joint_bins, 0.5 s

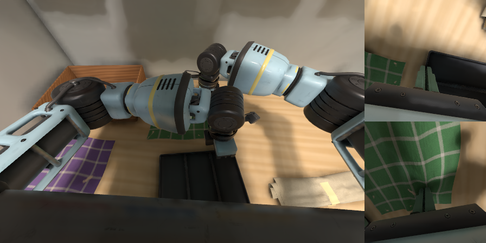R joints 115 16 -89 76 84 -88 -29, 581 -64 13, 0 0 -100, 100 -3 0, 2. L joints 110 2 -87 101 78 -86 17, 385 -109 23, 1 -16 -99, -99 -13 1, 4. Torso joints 340. Base. Head 3 55. Camera 207 4 430, 57 3 -82, 5 -100 0

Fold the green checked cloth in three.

128 128 128 128 128 128 128 13 131 129 127 120 131 131 120 11 128 128 128 128 128 128
